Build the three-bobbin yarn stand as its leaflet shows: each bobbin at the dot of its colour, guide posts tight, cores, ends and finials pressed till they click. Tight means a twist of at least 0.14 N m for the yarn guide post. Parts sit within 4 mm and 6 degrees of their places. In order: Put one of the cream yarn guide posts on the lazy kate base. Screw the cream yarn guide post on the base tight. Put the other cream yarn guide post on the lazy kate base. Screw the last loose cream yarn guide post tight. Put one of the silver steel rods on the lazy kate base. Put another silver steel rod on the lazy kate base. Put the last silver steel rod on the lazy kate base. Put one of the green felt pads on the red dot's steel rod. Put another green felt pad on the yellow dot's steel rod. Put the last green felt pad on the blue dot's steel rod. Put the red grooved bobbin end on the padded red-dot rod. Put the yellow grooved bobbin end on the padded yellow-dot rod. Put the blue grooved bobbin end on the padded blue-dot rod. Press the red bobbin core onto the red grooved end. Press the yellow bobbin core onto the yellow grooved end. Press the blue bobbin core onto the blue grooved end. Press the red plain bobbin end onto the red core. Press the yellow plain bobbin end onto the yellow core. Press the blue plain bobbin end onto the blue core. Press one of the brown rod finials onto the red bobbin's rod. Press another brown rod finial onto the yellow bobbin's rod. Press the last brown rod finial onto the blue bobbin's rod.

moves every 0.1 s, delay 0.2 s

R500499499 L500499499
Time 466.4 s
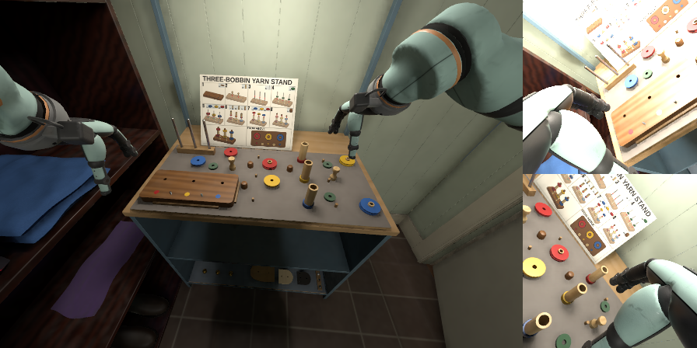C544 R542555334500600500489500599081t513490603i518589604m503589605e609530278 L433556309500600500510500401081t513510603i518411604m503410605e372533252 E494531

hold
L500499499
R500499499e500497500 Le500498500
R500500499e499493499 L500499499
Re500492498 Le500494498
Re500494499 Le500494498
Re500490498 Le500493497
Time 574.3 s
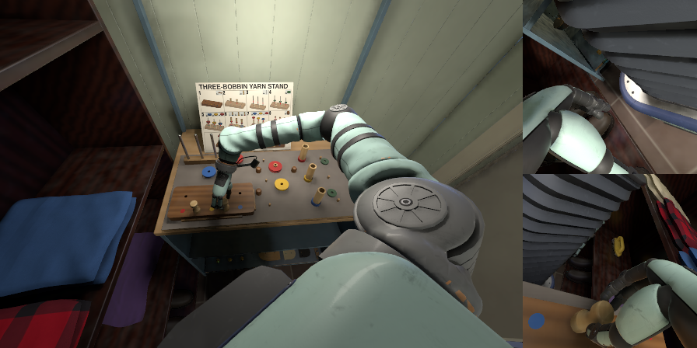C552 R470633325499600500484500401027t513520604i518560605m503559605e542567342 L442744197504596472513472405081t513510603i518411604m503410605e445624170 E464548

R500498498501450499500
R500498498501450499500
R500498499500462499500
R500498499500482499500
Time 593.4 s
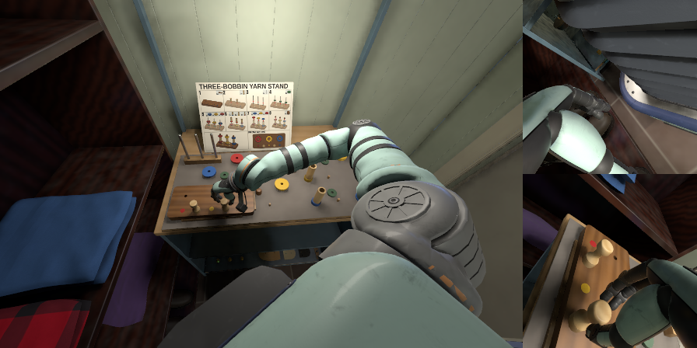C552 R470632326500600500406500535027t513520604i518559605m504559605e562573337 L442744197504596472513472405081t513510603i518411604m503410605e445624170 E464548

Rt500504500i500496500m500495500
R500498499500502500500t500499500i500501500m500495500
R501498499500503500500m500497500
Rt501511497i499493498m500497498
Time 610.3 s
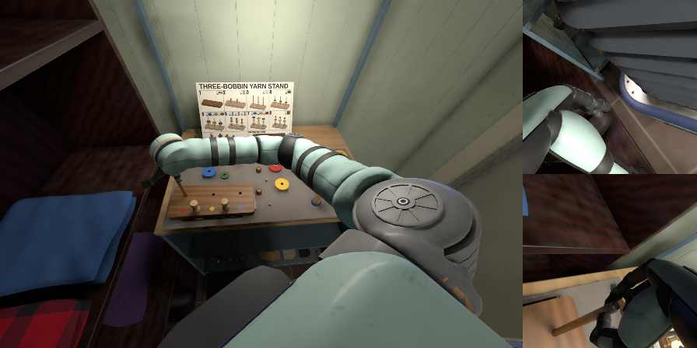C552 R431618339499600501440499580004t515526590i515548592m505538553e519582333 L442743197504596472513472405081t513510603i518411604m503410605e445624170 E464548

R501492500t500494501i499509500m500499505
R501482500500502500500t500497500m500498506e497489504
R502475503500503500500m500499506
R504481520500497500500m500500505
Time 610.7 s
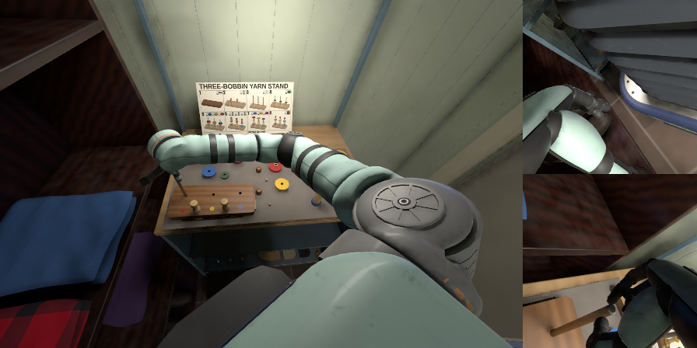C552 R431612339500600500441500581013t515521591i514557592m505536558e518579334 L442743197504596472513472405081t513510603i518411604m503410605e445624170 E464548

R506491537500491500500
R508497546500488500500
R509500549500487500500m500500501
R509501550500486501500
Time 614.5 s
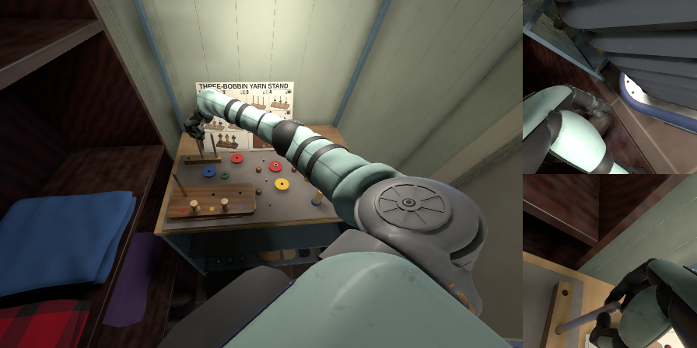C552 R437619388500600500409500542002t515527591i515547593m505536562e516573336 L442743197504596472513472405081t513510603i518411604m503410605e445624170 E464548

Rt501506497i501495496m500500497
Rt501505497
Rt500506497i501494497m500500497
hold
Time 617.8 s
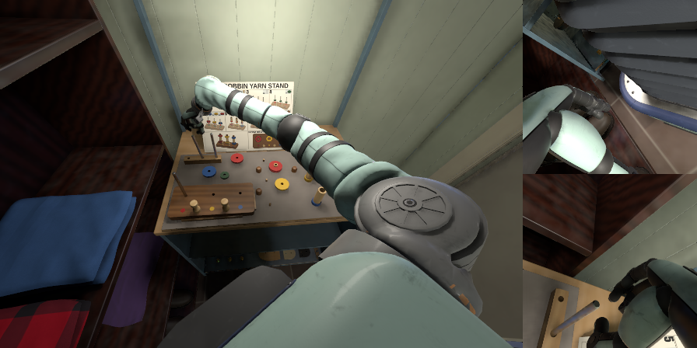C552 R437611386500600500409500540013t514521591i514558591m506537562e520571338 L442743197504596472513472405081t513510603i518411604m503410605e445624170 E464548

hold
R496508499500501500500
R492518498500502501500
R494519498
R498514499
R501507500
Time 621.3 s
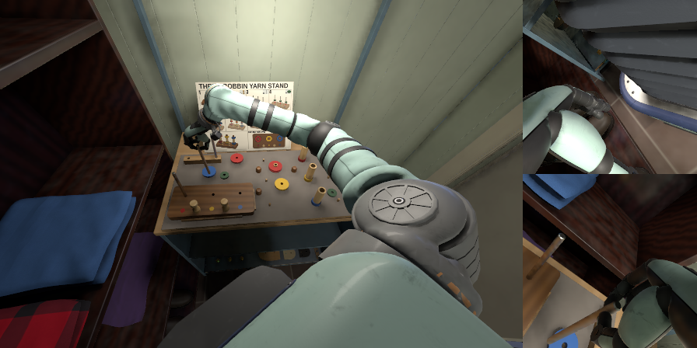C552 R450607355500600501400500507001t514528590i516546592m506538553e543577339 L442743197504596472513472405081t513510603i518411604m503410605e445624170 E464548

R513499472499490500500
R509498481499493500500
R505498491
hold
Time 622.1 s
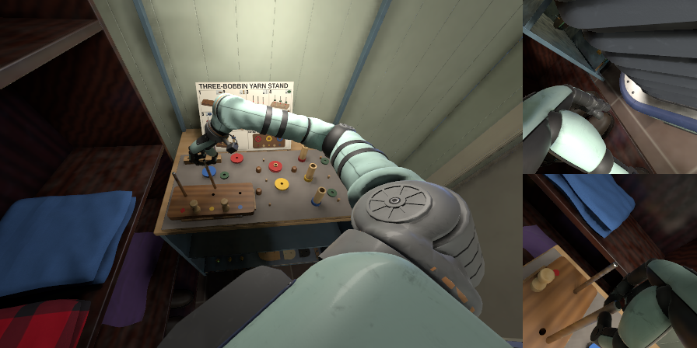C552 R456607343500600500400500492001t514528590i516546592m506538553e549577338 L442743197504596472513472405081t513510603i518411604m503410605e445624170 E464548

R500498499
hold
hold
R500500497500500501500
R500502496499500502500
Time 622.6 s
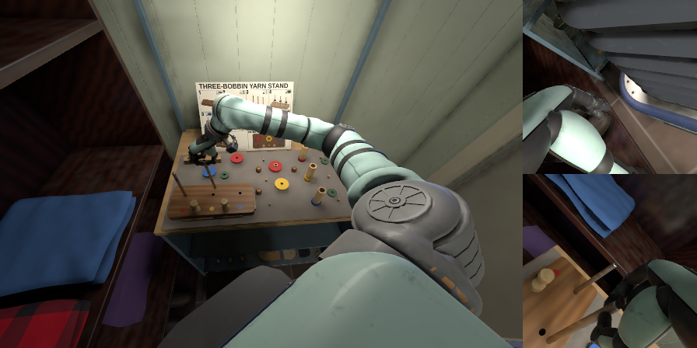C552 R456607343500600500400500492001t514528590i516546592m506538553e549577338 L442743197504596472513472405081t513510603i518411604m503410605e445624170 E464548

R500504496499500502500
R500505496499500502500
R500504496499500502500
R500503496499500502500
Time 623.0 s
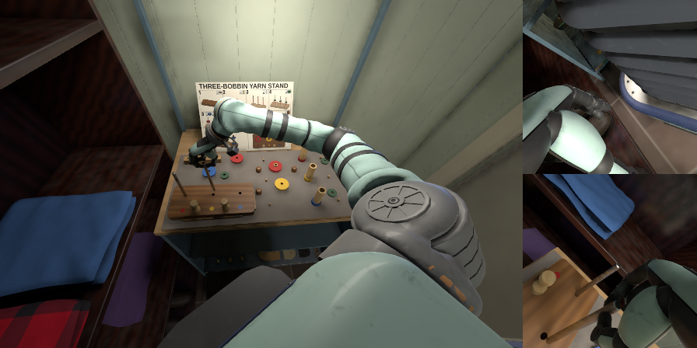C552 R455610341497600498400497492001t514528590i516546592m506538553e550580337 L442743197504596472513472405081t513510603i518411604m503410605e445624170 E464548

R500502497499500502500
R500501498
hold
hold
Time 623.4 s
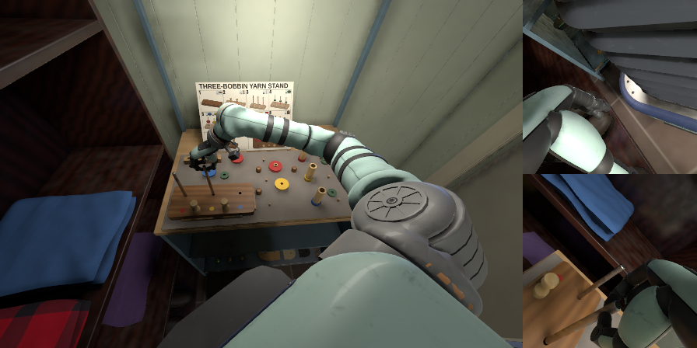C552 R455611340495600497401495492001t514528590i516546592m506538553e551582336 L442743197504596472513472405081t513510603i518411604m503410605e445624170 E464548

hold
R500498498
R500499498
R501500498
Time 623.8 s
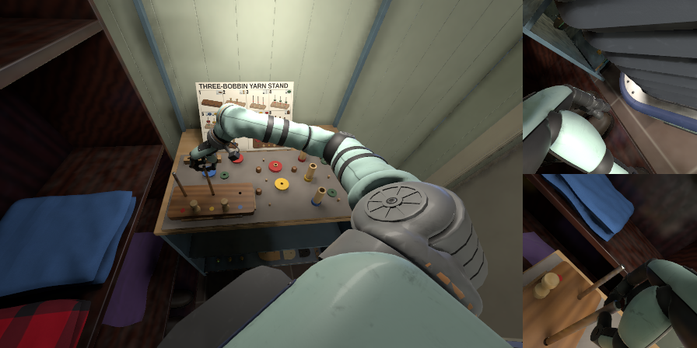C552 R455612340495600497401495492001t514528590i516546592m506538553e551582336 L442743197504596472513472405081t513510603i518411604m503410605e445624170 E464548

R501501499
R500502499
R500502499
R501501499
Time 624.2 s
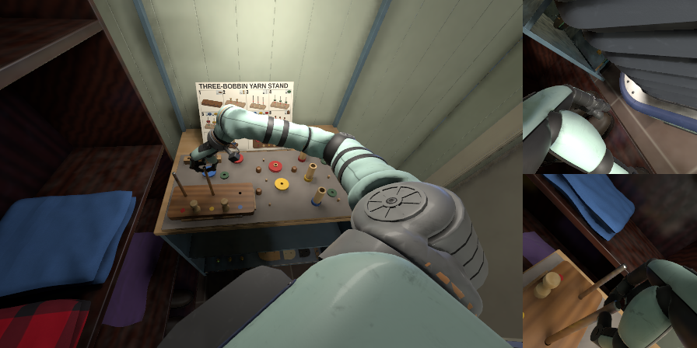C552 R455613340495600497401495492001t514528590i516546592m506538553e551582336 L442743197504596472513472405081t513510603i518411604m503410605e445624170 E464548

R501501499
hold
R500500499
hold
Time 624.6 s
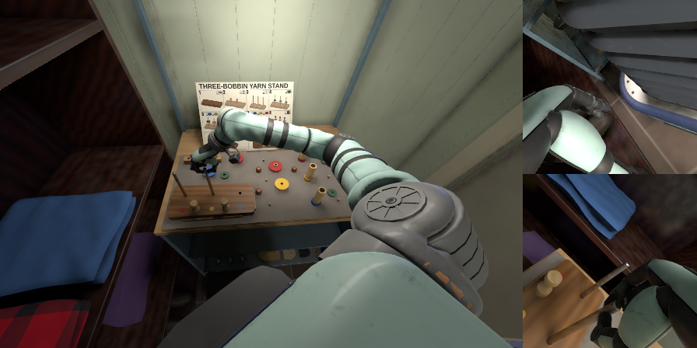C552 R455614340495600497401495492001t514528590i516546592m506538553e551583335 L442743197504596472513472405081t513510603i518411604m503410605e445624170 E464548

hold
hold
R501502499
R501505499
R501505499
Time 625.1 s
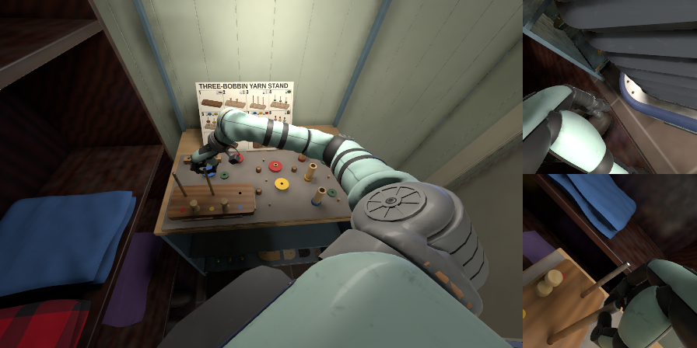C552 R455615340495600497401495492001t514528590i516546592m506538553e551584335 L442743197504596472513472405081t513510603i518411604m503410605e445624170 E464548

R501503500
R501501500
R500500499
hold
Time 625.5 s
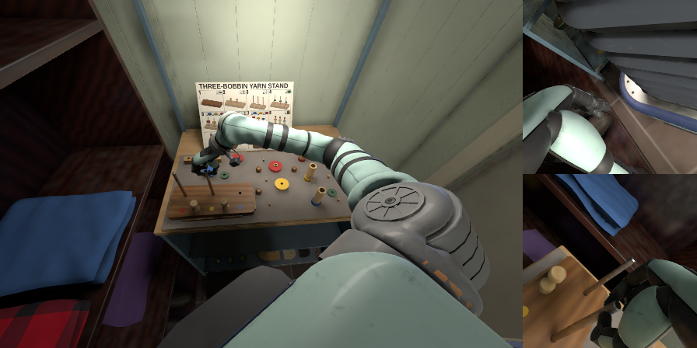C552 R455617340495600497401495492001t514528590i516546592m506538553e551585334 L442743197504596472513472405081t513510603i518411604m503410605e445624170 E464548

hold
R501498499
hold
Rt501505498i501495498
R500498499501501499500t500502499i500498499
R500498499501502498500t500499500i500501500
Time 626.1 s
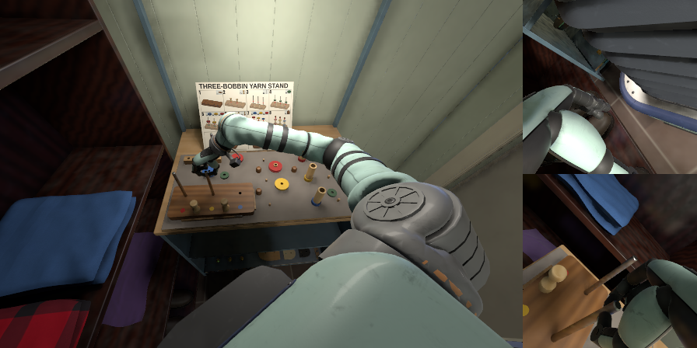C552 R455618340495600497401495492001t514528590i516546592m506538553e551585334 L442743197504596472513472405081t513510603i518411604m503410605e445624170 E464548

R500498499501502498500t500498500
R500498499501502498500t500498500i500502500
R500498499502501498500t500497500i500503500
R500497499502501498500t500495500i499507500m500500501
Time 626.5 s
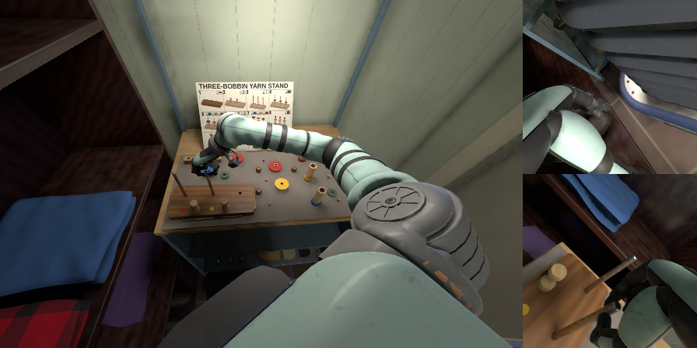C552 R455618340497600498400497494004t514526590i516547592m506538553e551584335 L442743197504596472513472405081t513510603i518411604m503410605e445624170 E464548

R500495499t500494501i499509500m500499505
R501491499500499499500t500497500m500498506
R501482500500498499500m500499506
R500475503500498500500m500500505
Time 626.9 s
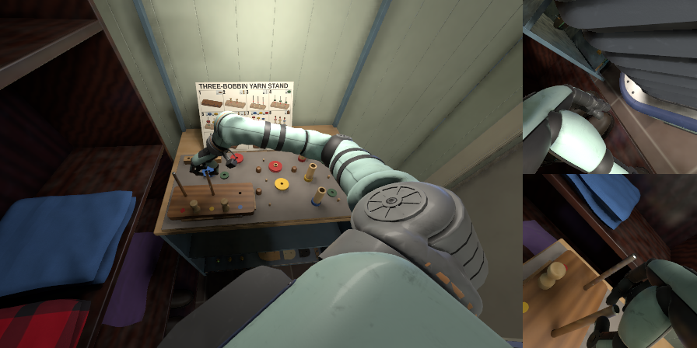C552 R455617340500600500400500495013t514521591i515555592m506537556e550582336 L442743197504596472513472405081t513510603i518411604m503410605e445624170 E464548

R500478519500503500500
R500484536500509500500
R500492545500512500500
R500499549500513500500
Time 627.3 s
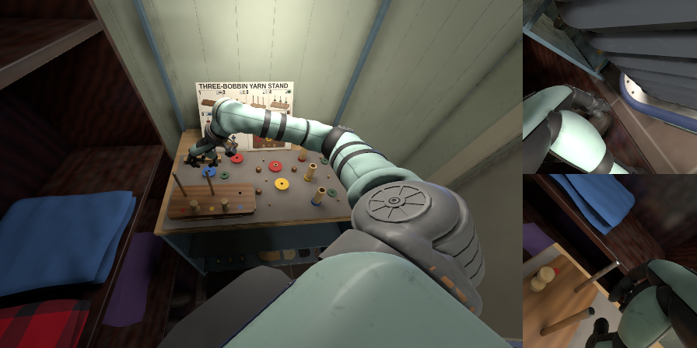C552 R455608347500600500400500498014t514521590i514557592m506537561e548576339 L442743197504596472513472405081t513510603i518411604m503410605e445624170 E464548

R500502550501514501500
R500502549501514501500m500500501
R500502548501513500500
R500502547502513500500
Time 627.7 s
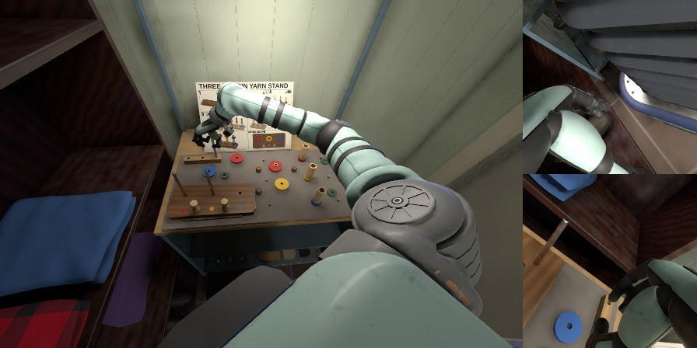C552 R455608369500600499402500518014t514521590i514557592m506537562e544575339 L442743197504596472513472405081t513510603i518411604m503410605e445624170 E464548

R500502542502512500500
R500502535501510500500
R500501528501509500500
R500500521502507500500
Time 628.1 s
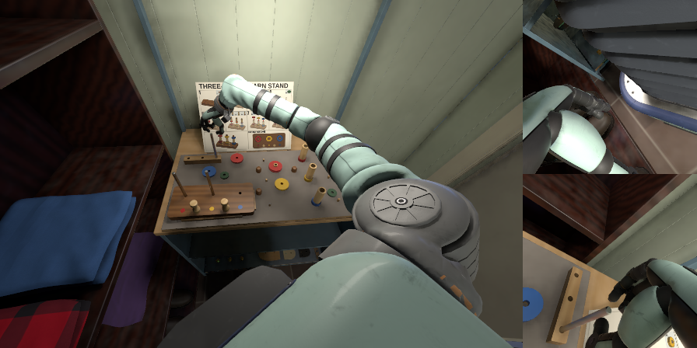C552 R455610389500600499406500535014t514521590i514557592m506537563e535572340 L442743197504596472513472405081t513510603i518411604m503410605e445624169 E464548

R500499512
hold
hold
hold
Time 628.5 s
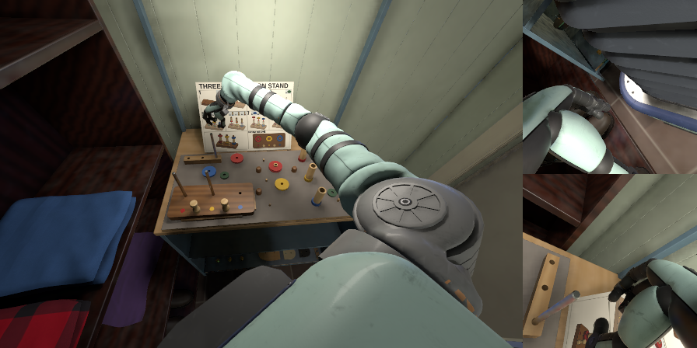C552 R455610397500600500409500542014t514521590i514557592m506537563e531571340 L443743197504596472513472405081t513510603i518411604m503410605e445624169 E464548

R495502489
R491506480
R492511482
R495516488
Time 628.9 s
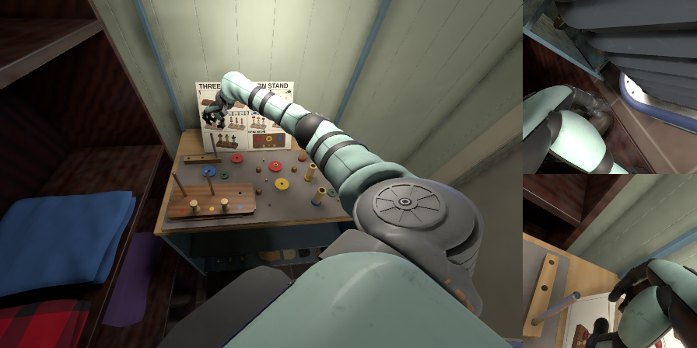C552 R454611394500600500409500542014t514521590i514557592m506537563e532573339 L442743197504596472513472405081t513510603i518411604m503410605e445624169 E464548

R498516494
R500511498
R500505498
hold
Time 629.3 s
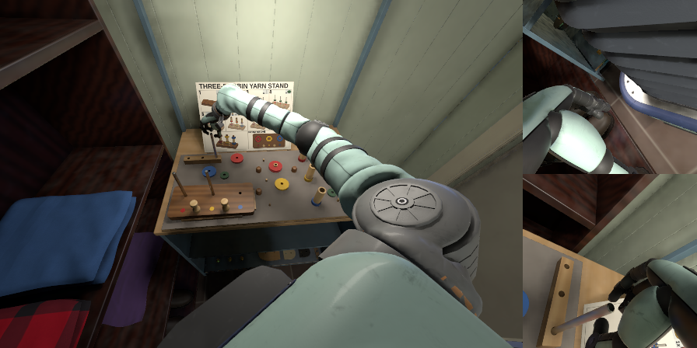C552 R452618390500600500409500542014t514521590i514557592m506537563e532576338 L442743197504596472513472405081t513510603i518411604m503410605e445624170 E464548

R500499499
hold
Rt500503500i500497500
Rt500505500i500495500
R501498499i500495500
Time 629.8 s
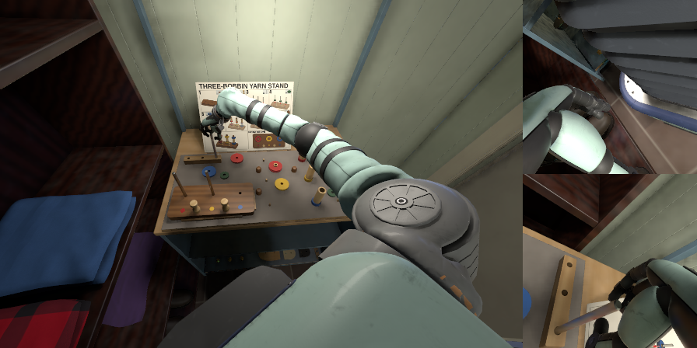C552 R451619390500600500409500542014t514521590i514557592m506537563e532577338 L442743197504596472513472405081t513510603i518411604m503410605e445624170 E464548

Ri500495500
Rt500502500i501494500
Rt500502500i501494500
Rt500502500i501494500
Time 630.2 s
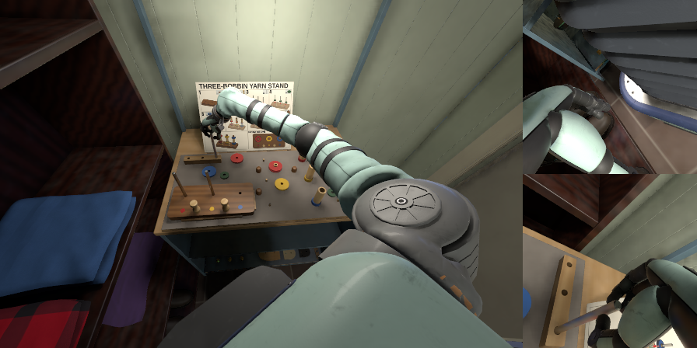C552 R452619390500600500409500542006t514526590i515551592m506537563e532577338 L442743197504596472513472405081t513510603i518411604m503410605e445624170 E464548

Rt500503500i500494499
Rt500500499i500498498
Rt501502498i501497497m500500498
Rt501505497i501495496m500500497
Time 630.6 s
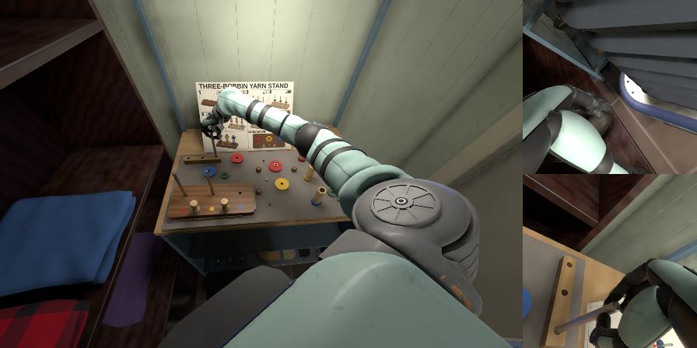C552 R452619390500600500409500542002t514527591i515546592m506537563e532577338 L442743197504596472513472405081t513510603i518411604m503410605e445624170 E464548

hold
Rt500507498i501494498m500500497
hold
Rm500500497
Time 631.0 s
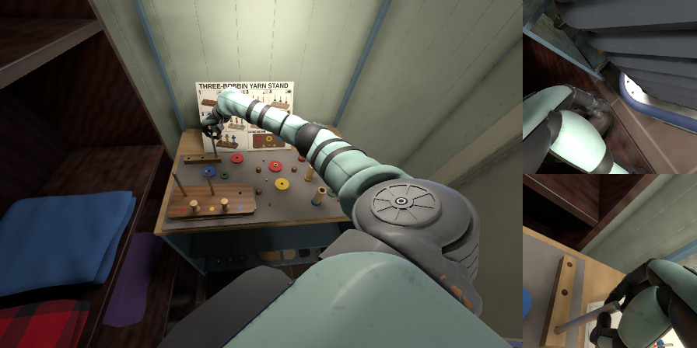C552 R452619389500600500409500542001t515527590i516545591m506537559e532577338 L442743197504596472513472405081t513510603i518411604m503410605e445624169 E464548

Rt501506497
Ri501494496m500500497
Rt501505498i501495497
R500498499500499500500t500502499i500498499m500500501
Rt500499500i500501500
